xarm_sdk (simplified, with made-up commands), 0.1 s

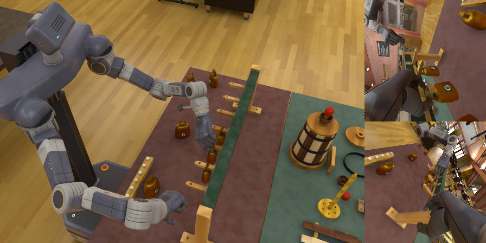R 639 -300 305, 34 1 -94, -3 100 0, 18, tips 15 24 125, 15 70 125, 6 43 74, -10 40 66, -22 39 60. L 662 52 252, 63 0 -78, 0 100 0, 13, tips 15 -28 124, 15 -66 125, 7 -44 63, -10 -43 55, -22 -41 51. Base. Camera 815 -703 1256, -24 62 -75, 93 36 0
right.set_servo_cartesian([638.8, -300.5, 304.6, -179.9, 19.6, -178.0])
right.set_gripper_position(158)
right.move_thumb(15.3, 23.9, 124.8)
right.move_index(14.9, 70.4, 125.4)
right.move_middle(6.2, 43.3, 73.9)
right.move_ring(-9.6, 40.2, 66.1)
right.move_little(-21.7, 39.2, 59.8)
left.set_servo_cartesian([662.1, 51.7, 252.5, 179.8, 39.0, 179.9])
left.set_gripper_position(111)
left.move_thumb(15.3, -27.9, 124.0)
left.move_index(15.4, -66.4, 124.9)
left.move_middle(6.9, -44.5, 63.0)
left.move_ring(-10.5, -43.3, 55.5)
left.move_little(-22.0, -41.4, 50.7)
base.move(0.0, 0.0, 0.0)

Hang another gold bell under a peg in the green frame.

right.set_servo_cartesian([638.6, -300.3, 304.7, -179.9, 19.7, -178.0])
right.move_thumb(15.9, 23.3, 124.7)
right.move_index(14.7, 69.9, 125.3)
right.move_middle(5.8, 43.9, 73.7)
right.move_ring(-9.7, 40.5, 65.4)
right.move_little(-21.4, 39.3, 59.0)
left.set_servo_cartesian([668.8, 50.9, 249.8, 179.8, 39.2, 179.9])
left.set_gripper_position(0)
left.move_thumb(16.1, -42.3, 120.2)
left.move_index(17.2, -53.4, 121.0)
left.move_middle(6.9, -44.5, 62.9)
left.move_ring(-10.7, -43.6, 55.2)
left.move_little(-21.3, -40.6, 51.3)
base.move(0.1, 0.1, 0.0)
